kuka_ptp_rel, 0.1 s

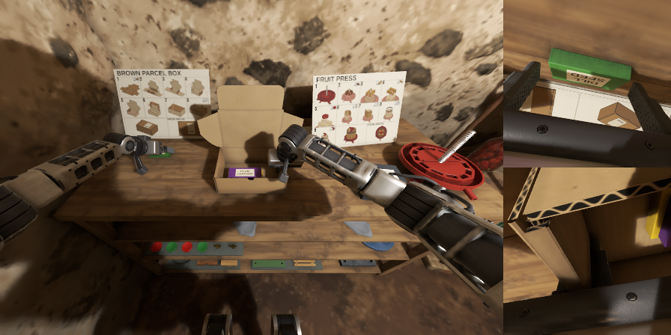R joints 55 21 -63 79 40 -81 49, 566 -110 823, 36 0 -93, 0 100 0, 9. L joints 58 43 -65 53 62 -34 12, 674 394 827, 70 -1 -71, 0 100 -1, 105. Torso joints 405. Base. Head 0 45. Camera 121 0 1281, 71 0 -71, 0 -100 0

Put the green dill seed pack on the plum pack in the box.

R: GRIP(4.2)
L: PTP_REL {A1 0.08, A2 -0.34, A3 0.05, A4 -0.67, A5 0.35, A6 0.13, A7 -0.57}
